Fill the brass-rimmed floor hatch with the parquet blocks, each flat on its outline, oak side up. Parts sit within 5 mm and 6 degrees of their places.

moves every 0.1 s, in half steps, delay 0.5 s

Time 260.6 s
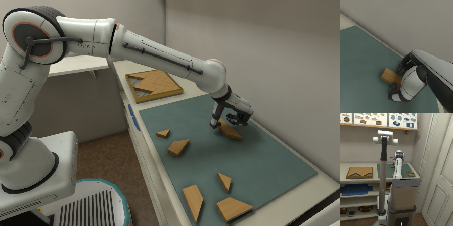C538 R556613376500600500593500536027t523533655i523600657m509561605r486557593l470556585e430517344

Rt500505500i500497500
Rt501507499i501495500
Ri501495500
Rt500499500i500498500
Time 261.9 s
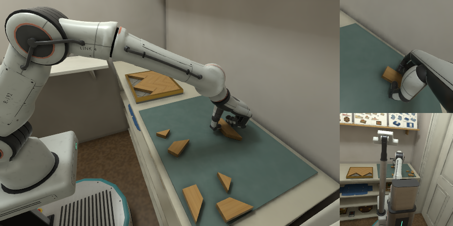C538 R556615376500600500593500536021t524537655i524596656m509561601r486558590l470556581e430517344

R500482500
R498488499t500509497i501491497m500501498r500500498l500501498
R498494499
Rt501511496i502490496m500500497r500501498l500501498
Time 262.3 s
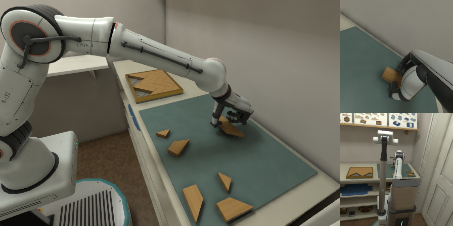C538 R556610376500600500593500536021t524537655i524596657m509562598r486559587l469557579e429516343

hold
Rt501512496i502488496m500500498r499501498l501500498
hold
Rt501513496i502487495m500501498r500501498l500501498
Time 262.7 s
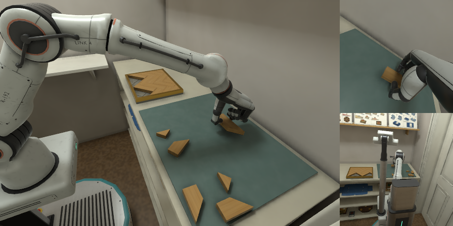C538 R556608376500600500593500536021t524537655i524596657m509563595r486559585l469558577e428515343

R497498501
Rt501515495i502486494m500501498r500501498
hold
hold
R490490518500502500500t501515494m500500498r500501499l500500499
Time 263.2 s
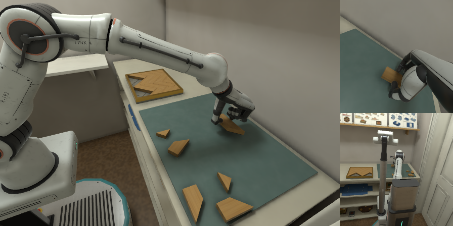C538 R557608376500600500593500536021t524537655i524595657m509563593r486560582l469558574e428515343

R481482540500506500500
R471476568501510498500
R460478589501512498500
R445486609500514500500
